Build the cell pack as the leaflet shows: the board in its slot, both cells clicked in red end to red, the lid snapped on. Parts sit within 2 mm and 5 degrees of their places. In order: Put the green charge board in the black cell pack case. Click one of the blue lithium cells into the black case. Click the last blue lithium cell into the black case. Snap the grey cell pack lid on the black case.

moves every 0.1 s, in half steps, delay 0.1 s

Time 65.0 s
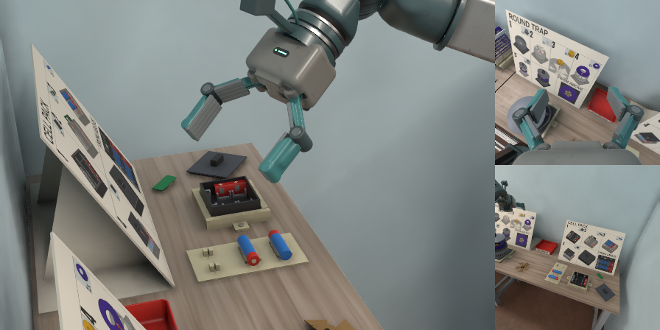C526 R489583427439561450430488571096e547557452

hold
R497502512503500498500
R492508529509500495500
R484516564523502490500
R474528602535502483500
R465536637544504478500
R461542661549504474500
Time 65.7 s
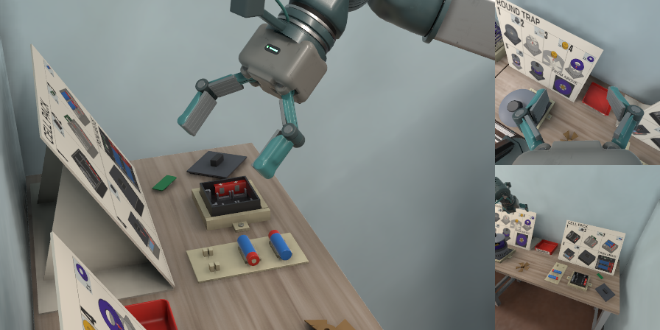C526 R487585435441568456430485570096e544555456

R459546670549502474500
R458548673547500473500
R457550674543500474500
R458552673540500473500
R458554673537498473500
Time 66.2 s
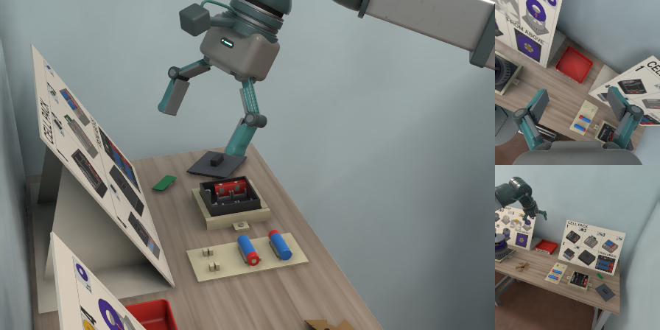C526 R478595470456588483427475563096e525553476

R460556672535498473500
R460556672529496472500
R459558670526496475460
R459560670523496474460
R457562669520496474460
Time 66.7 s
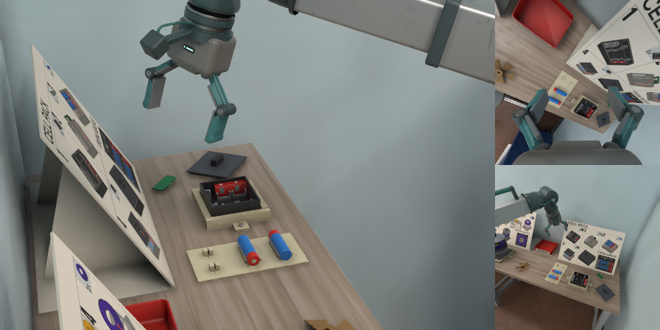C526 R471605501471596500421476557096e510556492

R459562667517494474500
R459564667513494474460
R459564665511494476460
R459566665509494475473
R460568662507494477500
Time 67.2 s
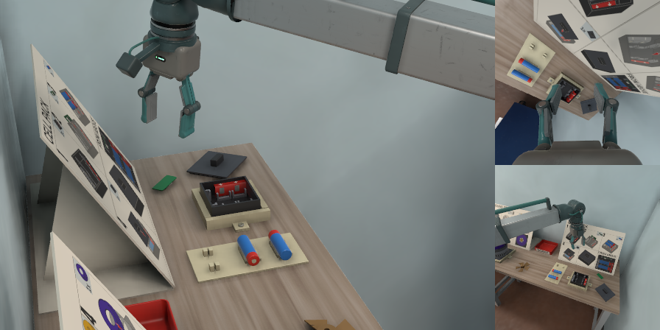C526 R463617534488599510416484552049e492565518

R461574658504494476500
R466582647502494480500
R471594628501496482500
R481604602503496485500
R489610573504498489500
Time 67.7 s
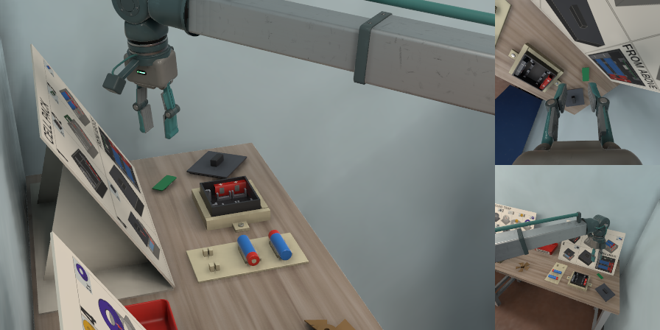C526 R455632564502599512412496548037e475578545

R493600546504498492500
R498584527
R500562513503500498500
R502544506
R501526502
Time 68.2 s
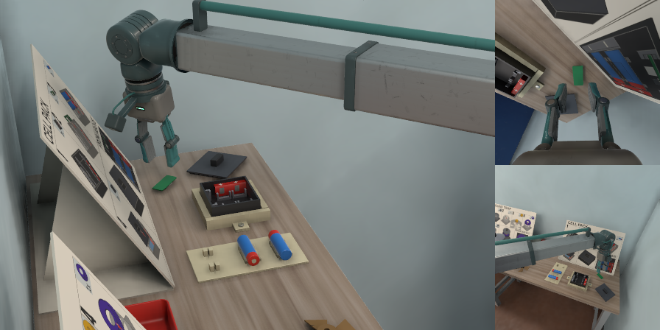C526 R454651574508599514412501547037e470595553

R501514502
hold
hold
R500502500
hold
hold
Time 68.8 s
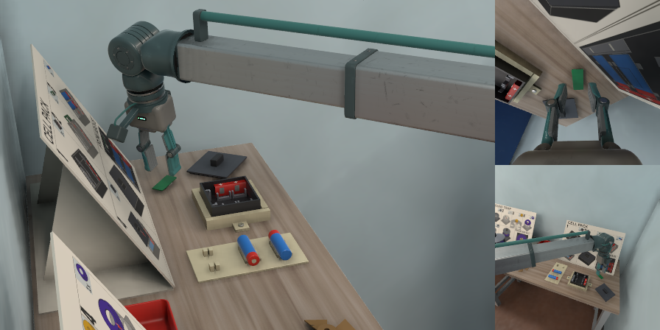C526 R454654575508599515412500547037e471598553

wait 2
R500506500500498503500
R501516502
R500528503498496504500
R500536503
R500534503500498503500
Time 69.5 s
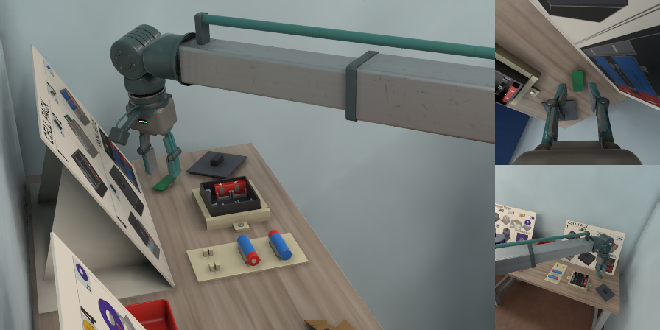C526 R454656575507599515411499546037e471600553

R500526500
hold
hold
hold
R500502500498500501475
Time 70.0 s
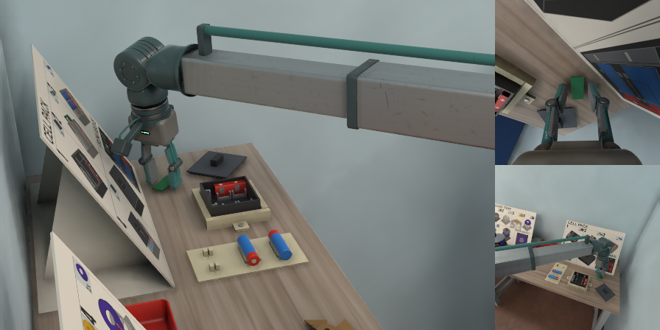C526 R454661575506599515411498545037e472604553

hold
hold
hold
hold
hold
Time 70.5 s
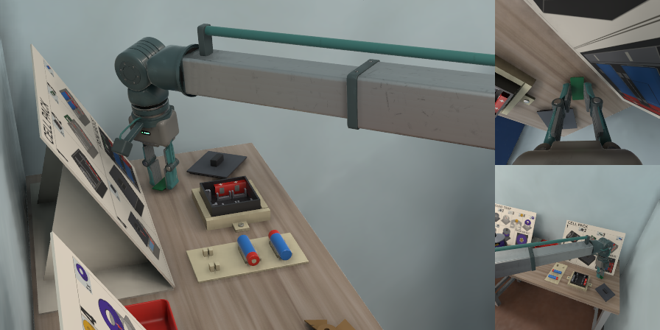C526 R454661575505599514411498545021e472604554

hold
hold
R500488500
R500478500500494500500
R503464500497468500500
R506458501494436499500
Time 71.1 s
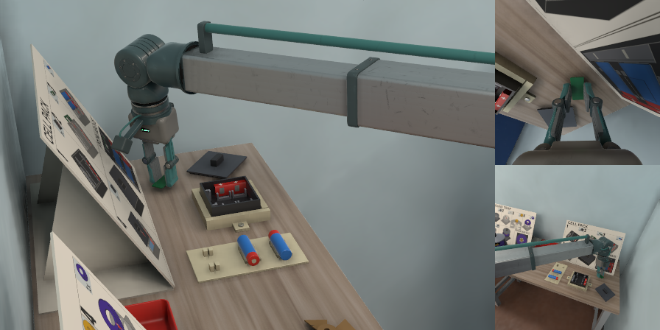C526 R454660575505599514410498544021e472603554

R508462504492406499500
R508472504492388499500
R510484503492378499500
R510492503496374501500
R510496503497372502500
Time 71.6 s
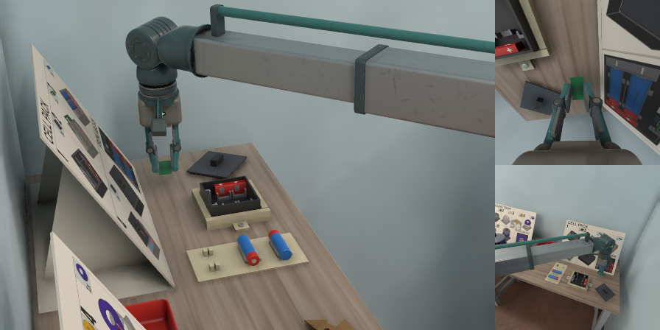C526 R455654575498600510402500480021e477597556

R510500503499372506500
R510504503502372506500
R510508503503374508500
R510514503506376508500
R510522503507386509500
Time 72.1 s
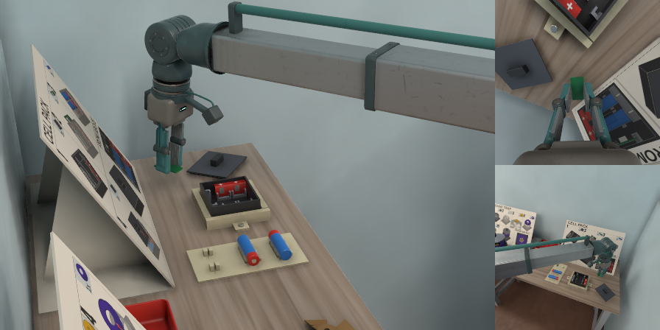C526 R457654576488599504452497412021e484597559

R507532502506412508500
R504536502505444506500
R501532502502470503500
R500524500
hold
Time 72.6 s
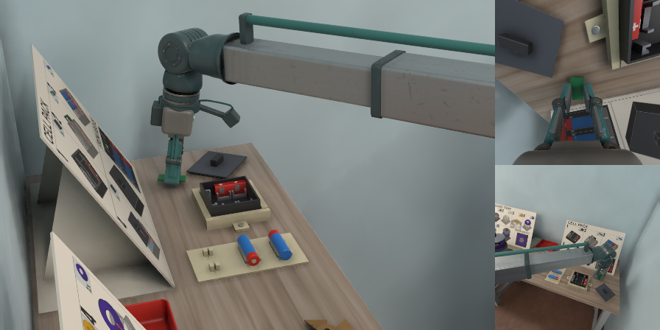C526 R458660576483599500499500400021e488603562

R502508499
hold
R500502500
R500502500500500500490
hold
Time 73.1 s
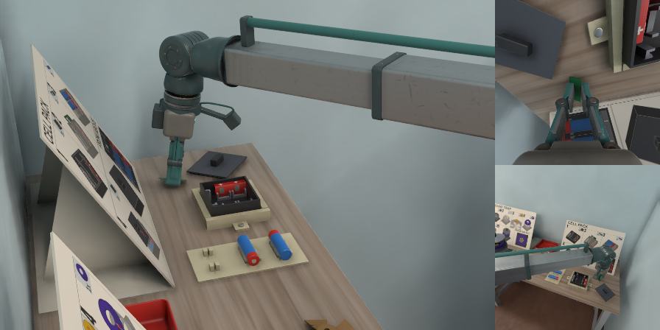C526 R459661576483598500500500400012e489604562

hold
R499506498500500500494
R498506497500500500505
hold
R498512497497500500506
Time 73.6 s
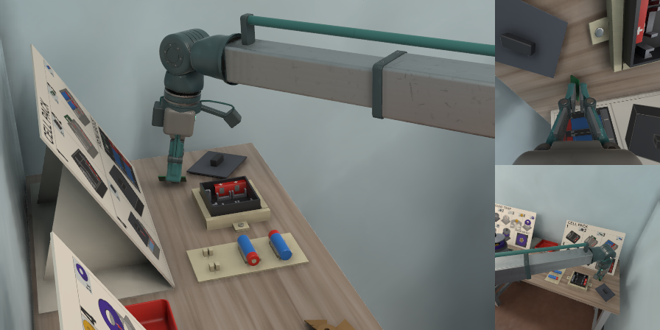C526 R459660577483598501500501400007e489603562

hold
hold
hold
hold
hold
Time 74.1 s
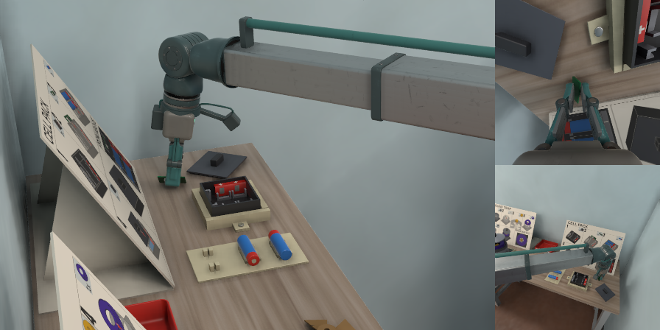C526 R458661576483599500500500400012e488604562

hold
R500500500500500500530
hold
hold
hold
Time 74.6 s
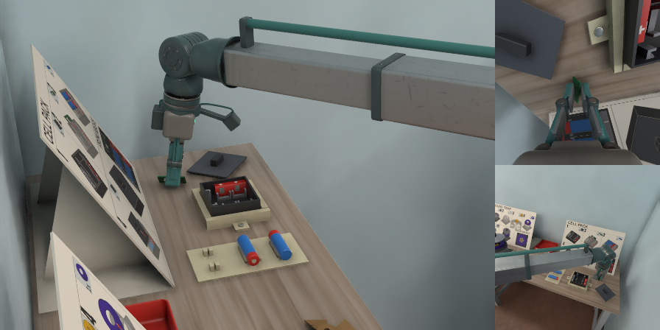C526 R459661576483599500500500400015e488604562

hold
hold
R500498500
R500488500
R500476500500504500500
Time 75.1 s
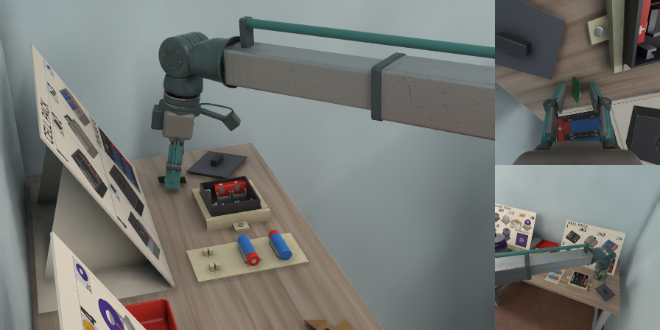C526 R458661576483599500500500400042e489604562

R499456498503518498500
R500442497508540497500
R498448494515570496500
R498464494522596498500
R497484492527614502500
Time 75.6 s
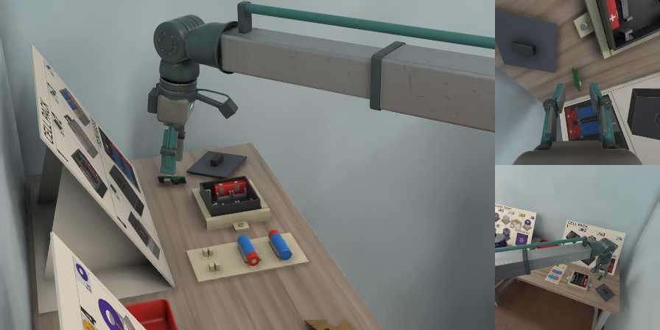C526 R458652576485599508477504403042e488597559

R498494494532622508522
R498498491534622517500
R498502491537620524500
R498506491539616530500
R497508492540608535500
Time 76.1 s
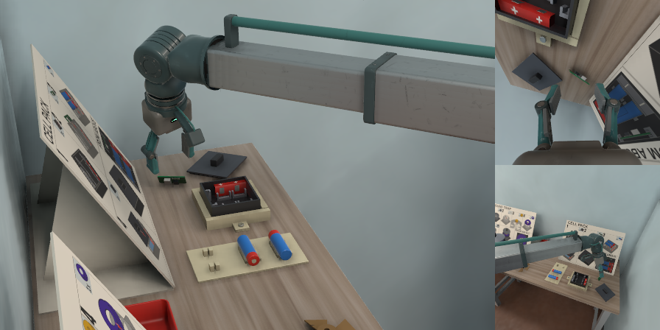C526 R458651574496593537413515452064e482598543

R497508492536592533500
R498508494532574531500
R499510496521550524500
R500512497514530514500
R500510500
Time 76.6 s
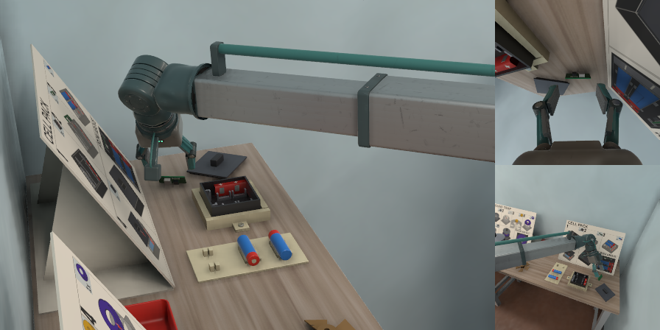C526 R458653573504583556400500507064e478605530

hold
R500504500
hold
hold
hold
hold
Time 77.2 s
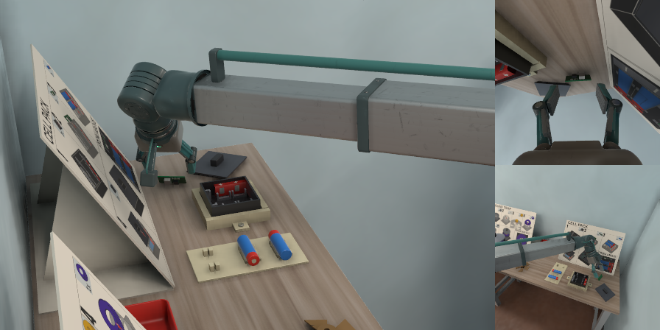C526 R458654573505582557401498511064e477607529

R499506498497500500500
R498516497494498499500
R498528497
R498536497494498499500
R499534498
R499526498
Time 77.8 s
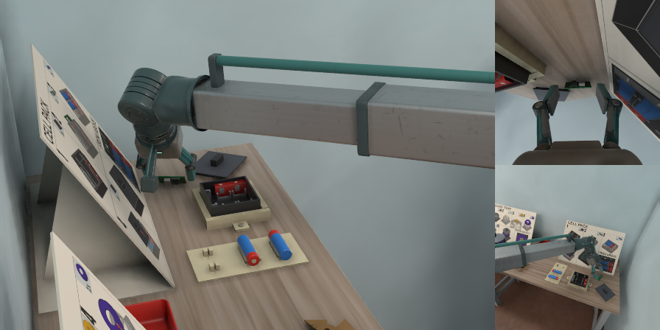C526 R457659573504583555400499510064e477609530

R500516500
hold
hold
R500500500500498500477
hold
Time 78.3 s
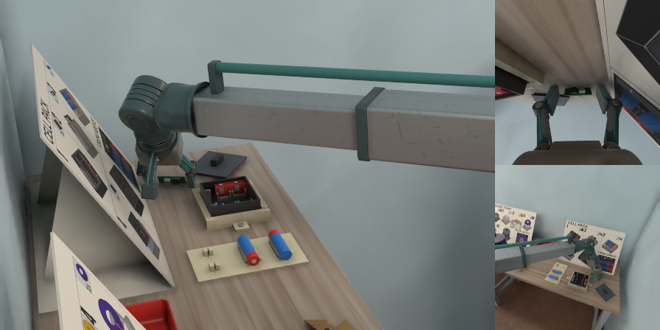C526 R457661573504584555400499510064e477612530

R500500500
hold
hold
hold
hold
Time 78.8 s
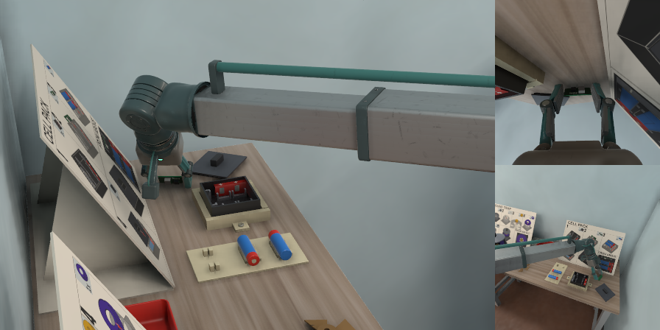C526 R457661573504584555400499509049e477612530

hold
R500490500
R500478500499498498500
R508454494493486491500
R514436486487468480500
R527434473477442467500
R536444464469418458500
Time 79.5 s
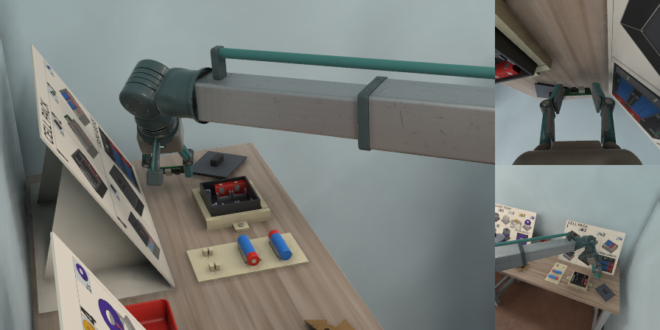C526 R458654571504586552400505499049e478606531

R542462457464400454500
R545474454463392456500
R547484453462388461500
R546490451462384464500
R547494453462382471500
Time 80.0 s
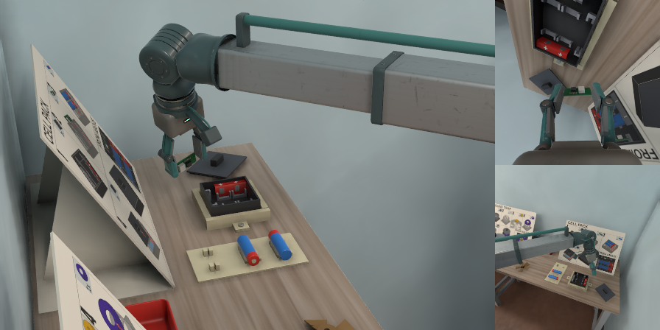C526 R467647563502595532428523434049e487595532

R545498454461382477500
R544500455464386483500
R541504458467392488500
R534508463472406494500
R529512472478426497500
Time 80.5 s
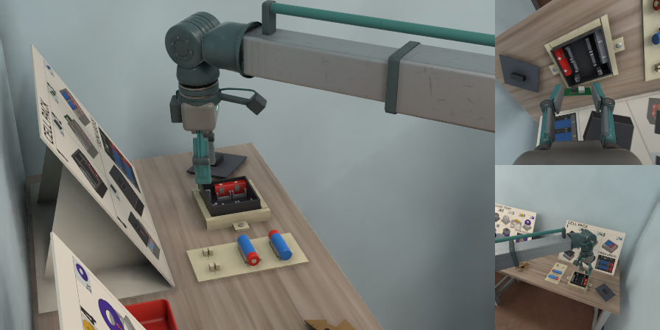C526 R475647554500600508499508400049e496591536

R519514482484452500500
R510514490
R503512495497490500500
hold
hold
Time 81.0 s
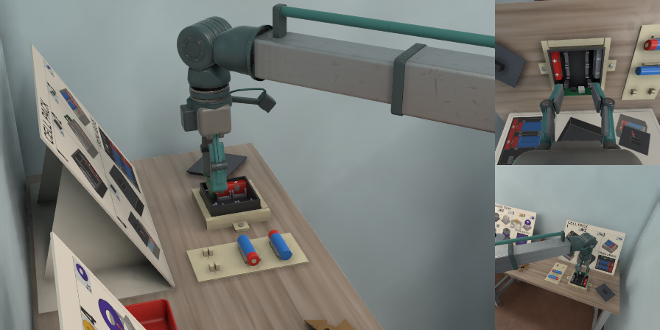C526 R479650551500600500526500403049e500593538

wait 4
R500502500
R500506500497500500500
R500514500
R498520501
R500524500
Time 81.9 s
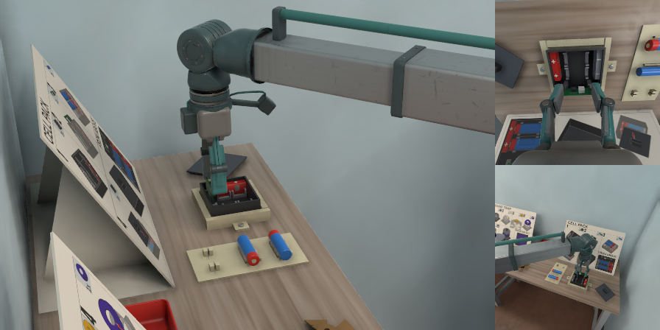C526 R479651551500600499526499403049e500594538

R500524500
R500520500
R500516500
hold
R500506500
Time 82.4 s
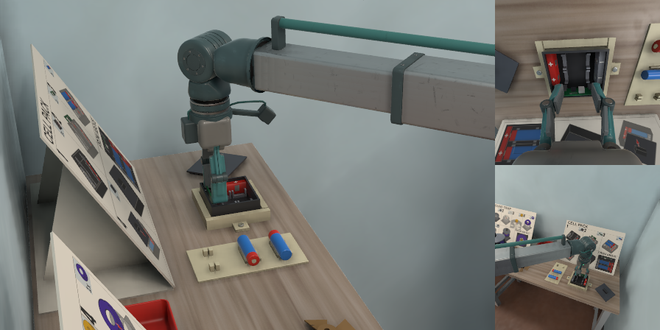C526 R478655551500600499526499403049e500598538

hold
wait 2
R500500500500500500510
R500500500500500500507
hold
hold
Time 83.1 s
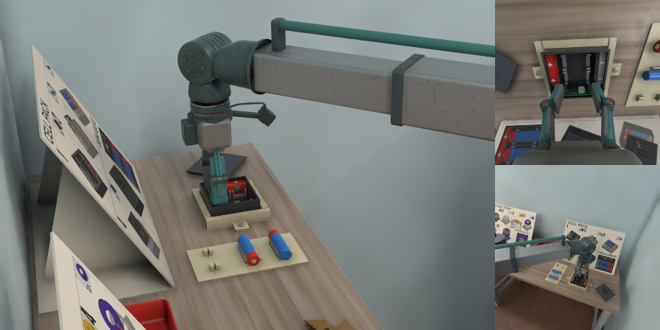C526 R478656551500600499526499403050e500599538

R500498500
R500488500
R500476497500502500500
R505458483504520502500
R513446464511542504500
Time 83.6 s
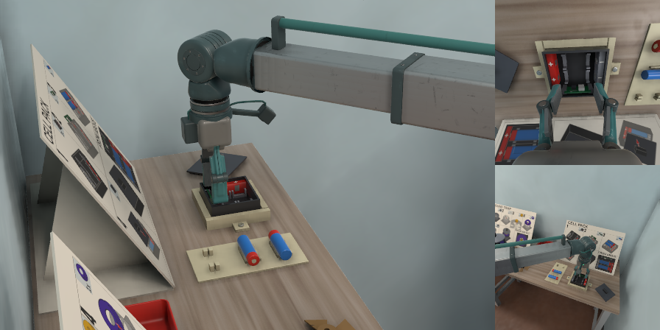C526 R478654551500600499526499403056e500597538

R522450437519574508500
R531462417524598514475
R536480403526614520500
R538492399525620526500
R536500397525622531500
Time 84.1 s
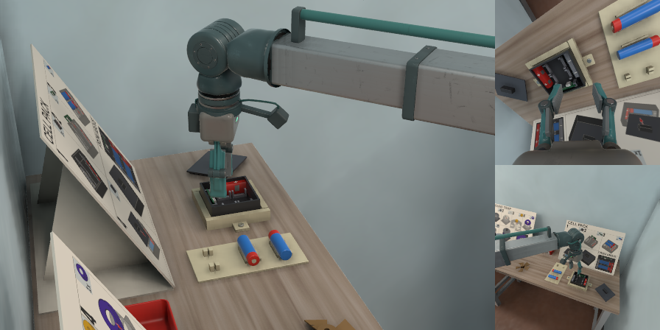C526 R483646539496599511478510403048e507591521

R536506397523622535500
R536516400521616539500
R532524408519606541500
R527532431514582534500
R517534454510554525500
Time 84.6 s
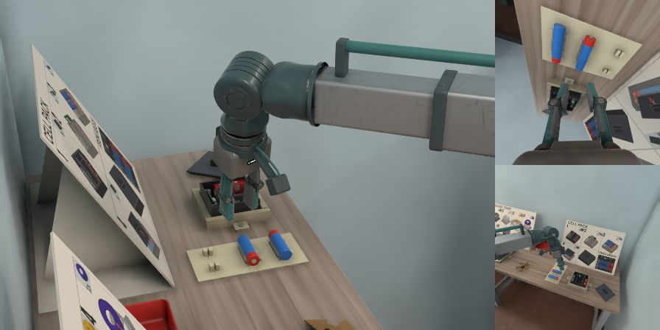C526 R490648519491594533413509451031e518595492

R509530475504530515500
R504524489
R502514496
hold
R500504500
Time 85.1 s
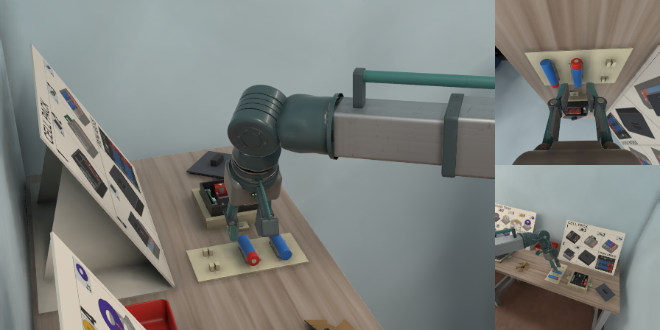C526 R492653513489591539403500474031e522601483

hold
hold
R500500500
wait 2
R500506500
R500512500
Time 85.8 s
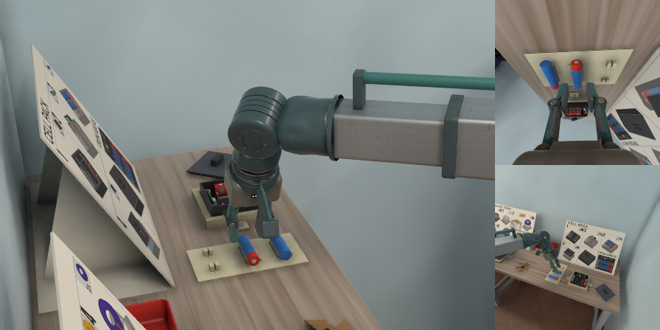C526 R492654513489591539403500474031e522601483

R500522500502500499500
R500528500
R500528500
R500522500
R500512500
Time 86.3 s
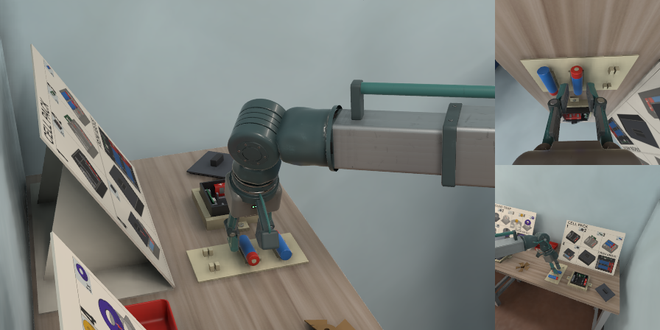C526 R492658513490591540403501474031e521604483

hold
hold
R500500500500498500478
hold
hold
hold
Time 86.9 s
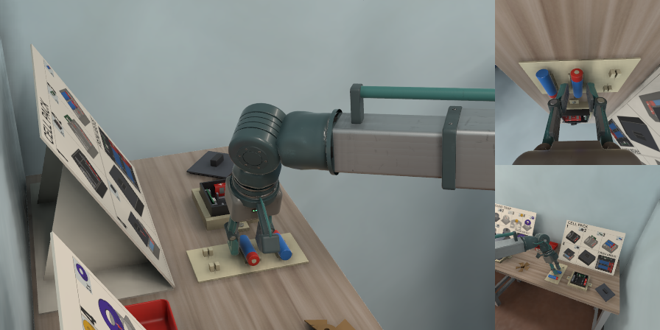C526 R492659513490591540404501473029e521606483

hold
hold
hold
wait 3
R500488500
R500474503499496498500
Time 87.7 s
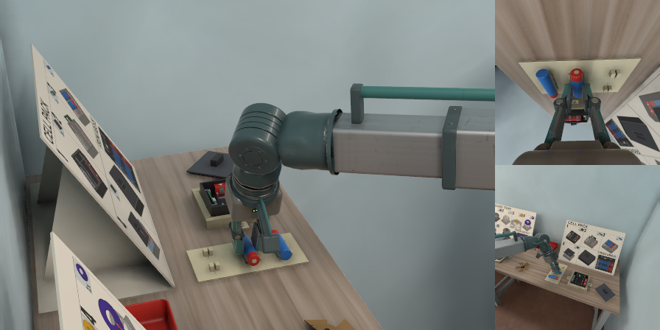C526 R492659513490591540404501473017e521606483

R499454511495476491500
R496440524491450482500
R493442536486420473500
R490454546482398468500
R490468551482384468500
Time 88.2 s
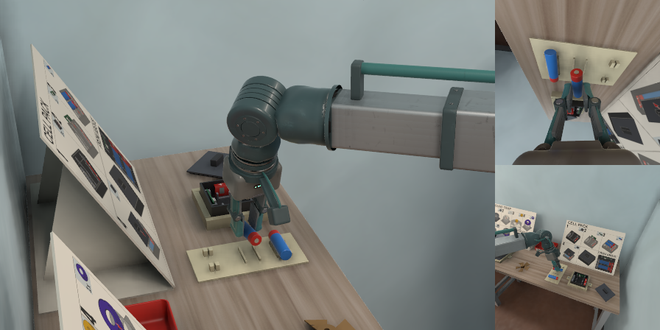C526 R491651516489593534412506454017e521598488

R488480553481376472500
R488486556481372476500
R489492554481370482500
R489494554481370489500
R489496554480370498500
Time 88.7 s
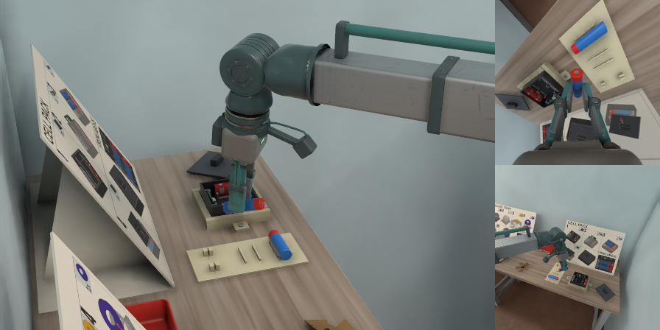C526 R489646526489599511476509403017e518591509

R489498554481370502500
R489500554482370509500
R488502556481370515500
R488504556480372520500
R488504556481372528500
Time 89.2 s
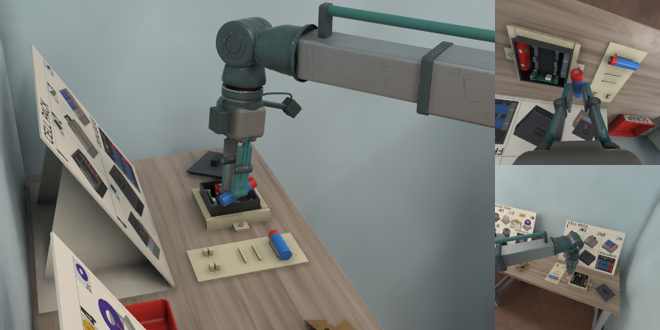C526 R487646537488598488560497420017e515591531

R489506554482374532500
R491508553483378539500
R491512550484386541500
R492518545485404540500
R492520535489424534500
